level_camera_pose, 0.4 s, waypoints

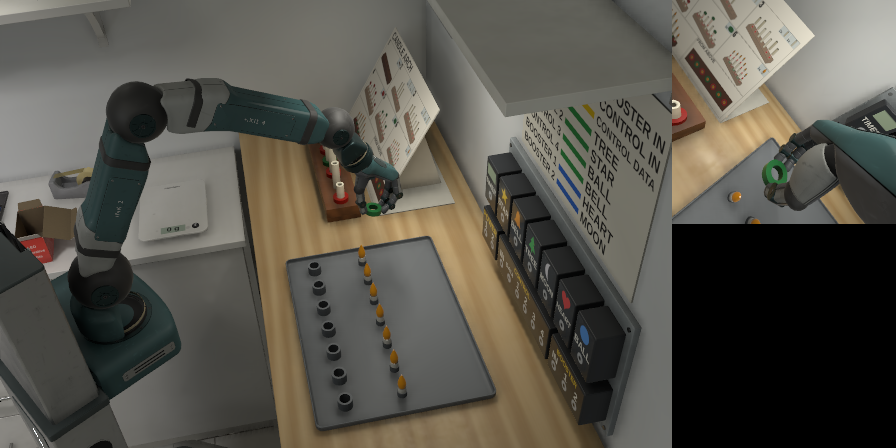R 7 975 1224, -15 99 -6, 91 17 37, 27, tips 15 24 124, 24 67 125, 6 65 124. Base. Camera 1131, -5 64 77, 100 7 0
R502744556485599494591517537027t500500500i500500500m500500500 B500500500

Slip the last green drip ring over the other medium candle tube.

R489738592480597486578524557012t501509498i499493498m500498499
